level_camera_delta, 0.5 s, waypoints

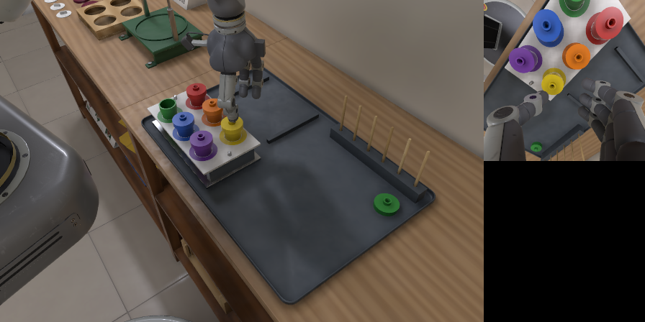R -41 548 699, 2 100 2, 28 -2 96, 58, tips 0 -42 176, 30 39 178, 0 39 178, -30 39 178. Camera 690, -4 73 68, 100 6 0

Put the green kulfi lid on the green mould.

R605523431499428500501t500500499i500500500m500500500r500500500
